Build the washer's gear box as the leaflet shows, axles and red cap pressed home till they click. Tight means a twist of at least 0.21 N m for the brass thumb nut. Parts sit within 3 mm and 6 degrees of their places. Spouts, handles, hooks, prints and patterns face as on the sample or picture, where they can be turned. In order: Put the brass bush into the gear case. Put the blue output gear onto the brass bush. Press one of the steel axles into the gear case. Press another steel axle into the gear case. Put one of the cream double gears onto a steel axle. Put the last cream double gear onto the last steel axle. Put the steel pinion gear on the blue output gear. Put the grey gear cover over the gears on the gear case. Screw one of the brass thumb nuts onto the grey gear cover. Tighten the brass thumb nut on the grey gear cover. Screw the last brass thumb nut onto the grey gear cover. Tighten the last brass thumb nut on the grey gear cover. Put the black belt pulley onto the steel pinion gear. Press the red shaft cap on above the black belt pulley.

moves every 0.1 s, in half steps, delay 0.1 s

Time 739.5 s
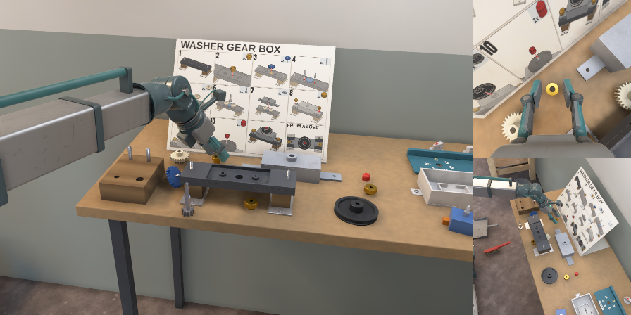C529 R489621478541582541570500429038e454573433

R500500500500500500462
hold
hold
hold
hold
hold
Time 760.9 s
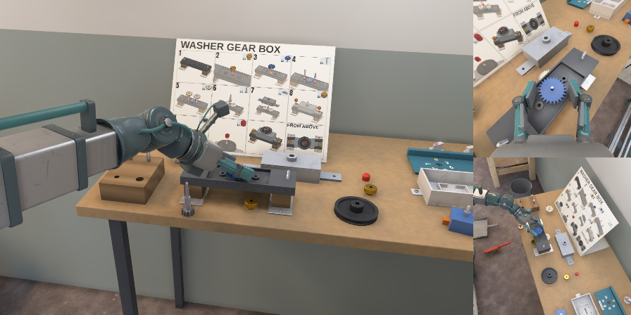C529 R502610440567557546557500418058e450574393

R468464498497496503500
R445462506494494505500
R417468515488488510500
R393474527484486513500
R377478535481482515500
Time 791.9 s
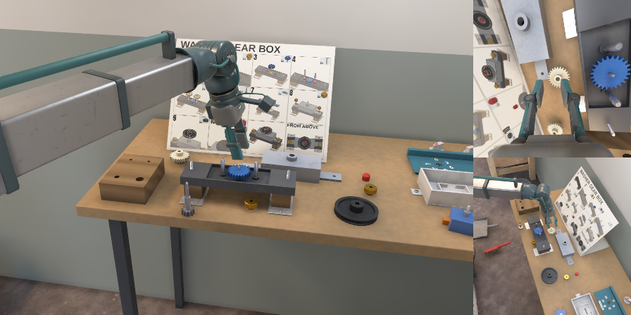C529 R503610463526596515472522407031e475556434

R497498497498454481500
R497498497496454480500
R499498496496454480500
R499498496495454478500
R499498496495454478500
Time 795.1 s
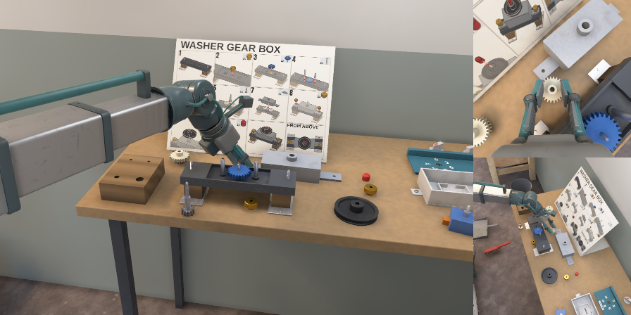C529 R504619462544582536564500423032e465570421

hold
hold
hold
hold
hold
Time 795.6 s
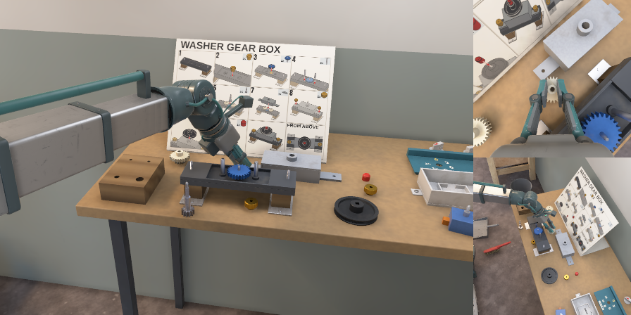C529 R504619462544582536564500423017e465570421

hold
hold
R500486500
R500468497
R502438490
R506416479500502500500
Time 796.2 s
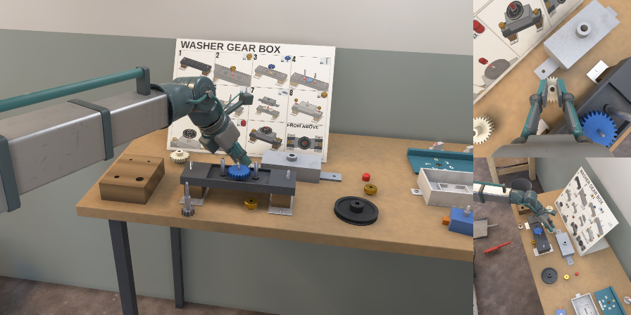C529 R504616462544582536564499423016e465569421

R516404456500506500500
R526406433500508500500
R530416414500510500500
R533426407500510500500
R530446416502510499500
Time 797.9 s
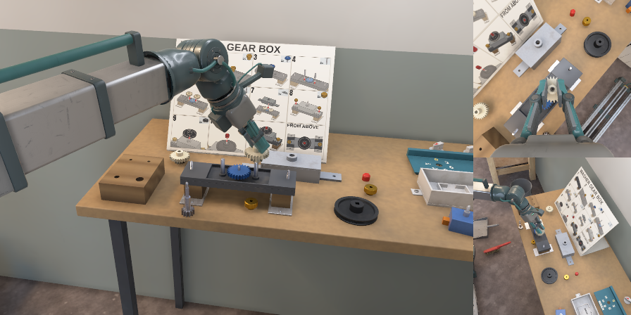C529 R512595439547582532557500418016e470550402

R500514500
R500514500
R500516500
R500516500
R500516500
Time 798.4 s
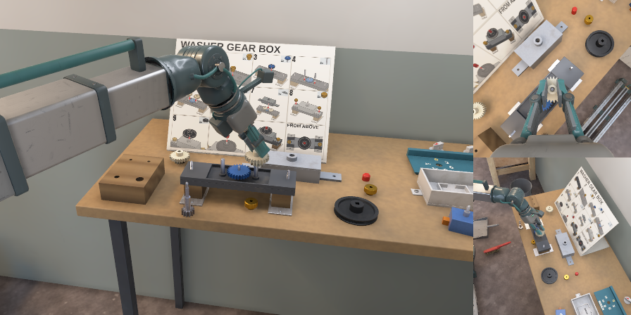C529 R512597439546582533558500419016e470552401

R500516500
R500514500
R500514500
R500514500
R500514500
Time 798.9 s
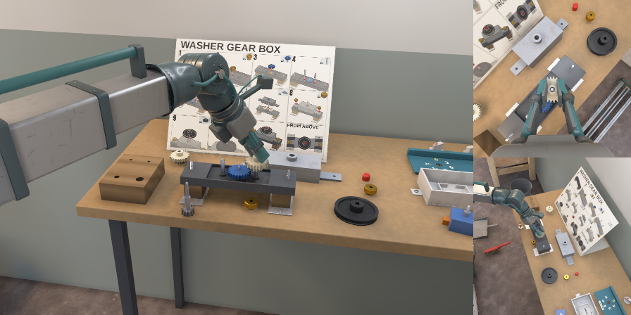C529 R512600439546582533558500419016e470554401

R500516500
R500516500
R500516500
R500516500
R500512500
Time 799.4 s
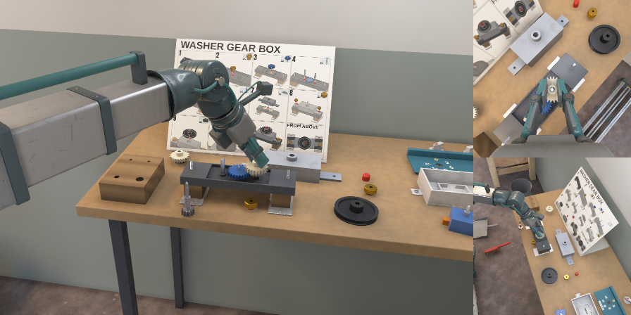C529 R512603439546582533558500419016e470557401

R500508500
hold
hold
R500500500500500500510
R500500500500500500508
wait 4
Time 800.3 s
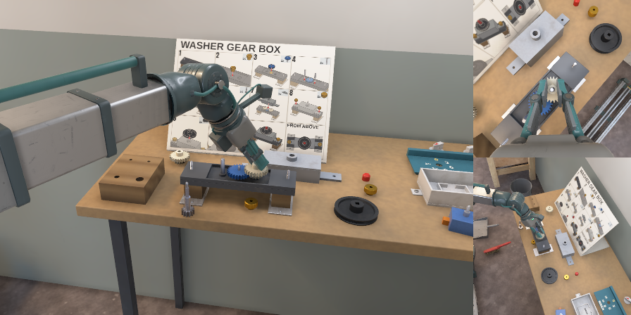C529 R512605439546582533558500419016e470558401

hold
hold
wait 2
R499486498
R492472499500500500507
R477460506500498500500
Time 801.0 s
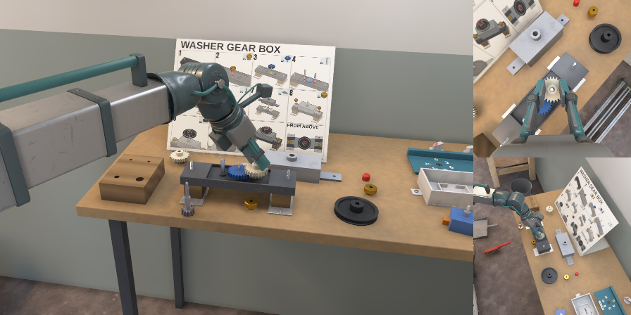C529 R512604439546582533558500419025e470558401

R460460520500494500500
R436472542498490501500
R415484564498486501500
R398494577498484501500
R392498582500484500500
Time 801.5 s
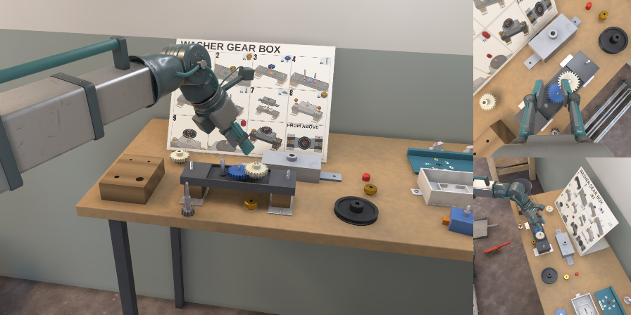C529 R501598446544582535563500422032e463552405

R389500585500482500500
R390500586500482500500
R388502588501482502500
R390504586501482502500
R398512580501482502500
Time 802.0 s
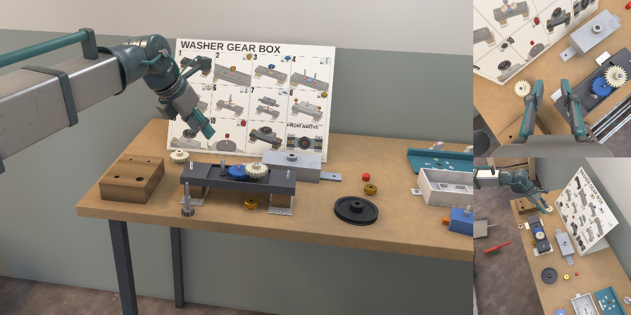C529 R479598463540583540571499430032e447552417

R410526573500484500500
R436546557
R459560541500492500500
R480558524
R492548512
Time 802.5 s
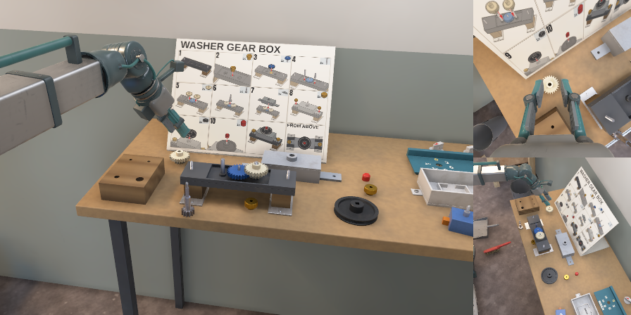C529 R465605476536582543577499436032e435557427

R497530505
hold
hold
hold
hold
R501510502
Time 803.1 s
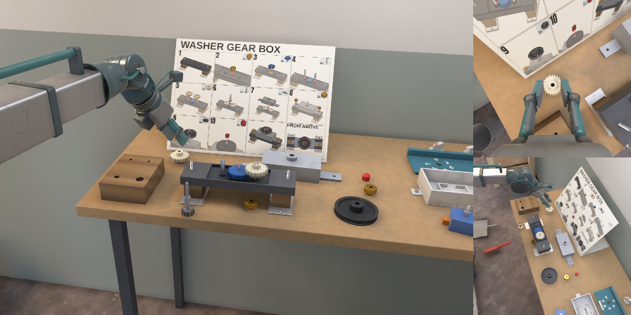C529 R464610477536582544578500437032e435563429

R505522503
R507534505
R508540507
R506538508
R505532506
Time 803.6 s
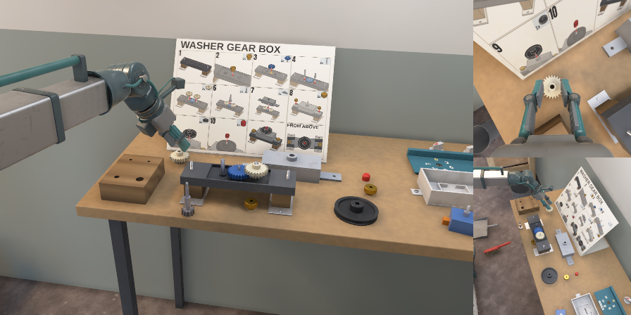C529 R465615478536582544578500437032e435566429

R504520505
hold
hold
hold
hold
R500502500500500500468
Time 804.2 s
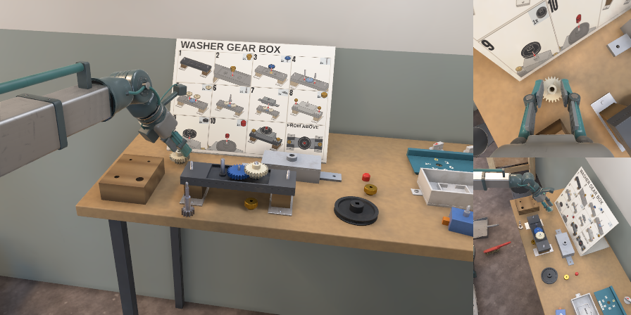C529 R466618478536582544578500437032e436570430

hold
hold
hold
hold
hold
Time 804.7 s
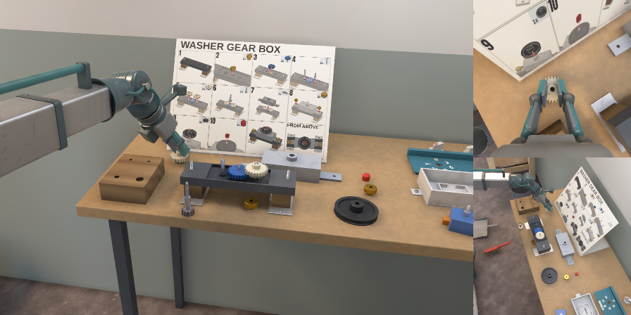C529 R466619478536582544578500437017e436570430

hold
hold
R500482500
R503464495
R518448478501504502500
R535440454501506502500
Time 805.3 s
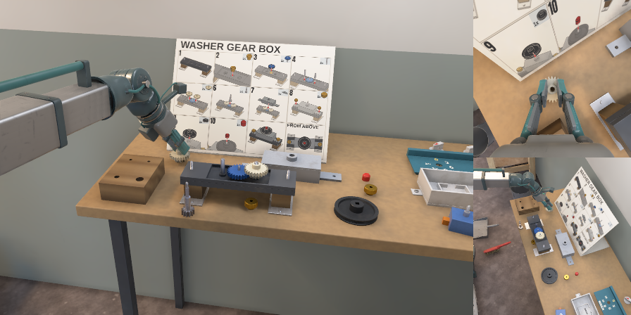C529 R466617478536583544578500437017e436568430

R556436429500510500500
R571436409500512500500
R580434399500512500500
R584436394500514500500
R584436394500514500500
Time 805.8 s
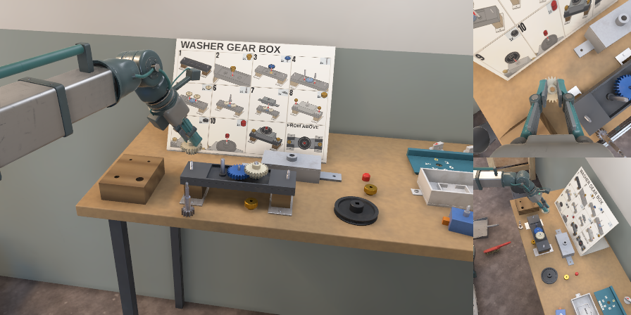C529 R476604465538583542574500432017e444558419

R579440397499514498500
R570450412500512497500
R557466428500510497500
R539488453
R523508471
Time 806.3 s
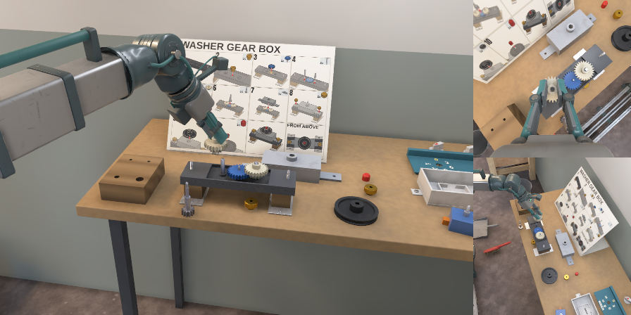C529 R491593446542582539568500426017e454549403

R510514487500502500500
hold
hold
hold
hold
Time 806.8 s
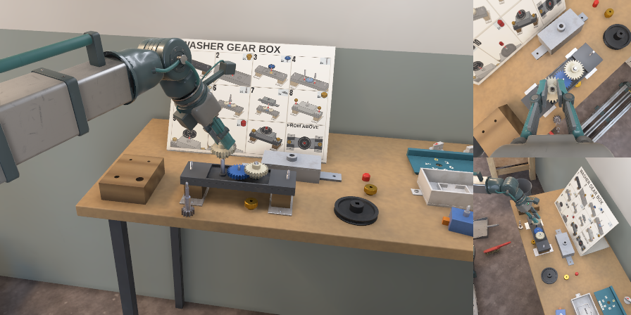C529 R494594442543582538566500425017e456550400

R500502500
R498504501498500501500
R498508501
R498512501
R500514500
R500514500
R500514500
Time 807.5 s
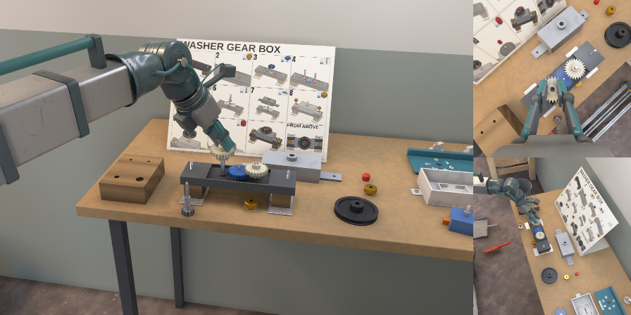C529 R494596442542583537566500425017e456551400

R500514500
R500516500
R500516500
R500516500
R500514500
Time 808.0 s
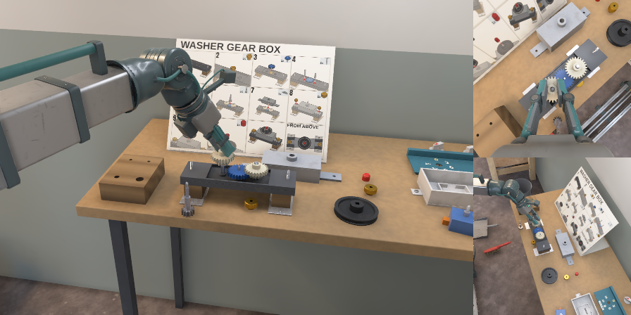C529 R494599442542583537566500425017e456553400

R500514500
R500514500
R500514500
R500516500
R500516500
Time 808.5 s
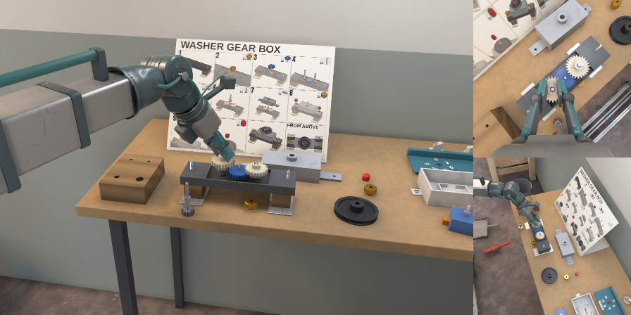C529 R494602442542583537566500425017e456556400

R500516500
R500512500
R500508500
hold
hold
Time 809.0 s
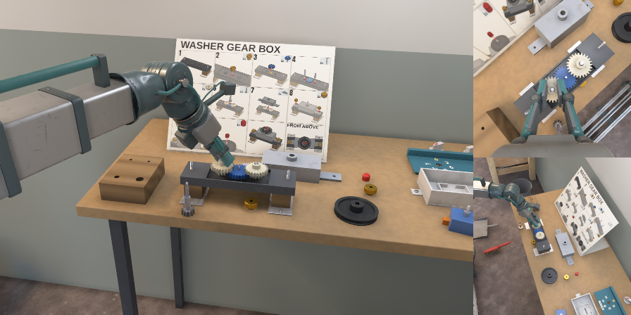C529 R494605442542583537566500425017e456558400

R500500500500500500510
R500500500500500500508
hold
hold
hold
hold
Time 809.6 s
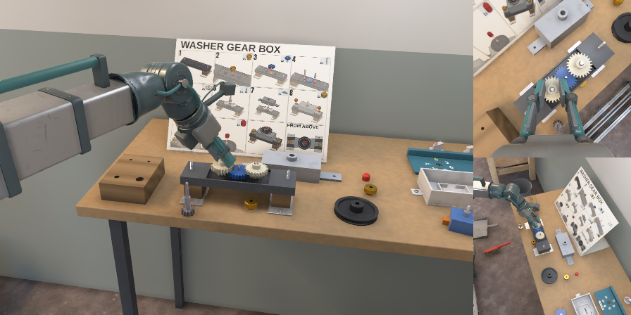C529 R494605442542583537566500425025e456558400

hold
R499488498
R493476495
R483468483
R469470468498500501500
R450484448497502503500
R433500430
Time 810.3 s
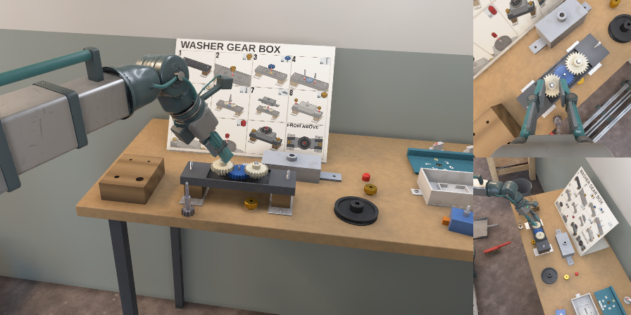C529 R492601440542583537566500425025e454555398

R423512418497504503500
R422518416498504504500
R436524431498504504500
R453530448498502504500
R473532470
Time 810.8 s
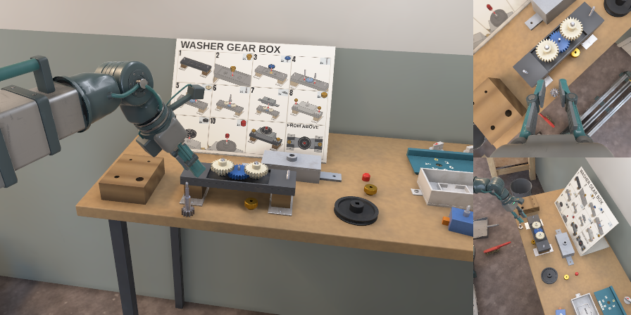C529 R478602425541584535565500424025e441556384

R489530486
R496522495
hold
hold
hold
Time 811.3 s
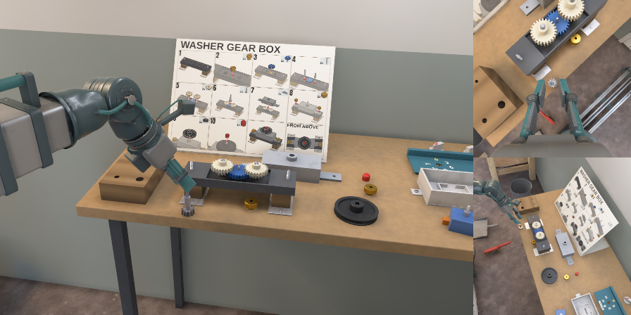C529 R475607422540585535564500424025e438559381

hold
R503514503
R507528505
R508544507
R511552507
R508548507
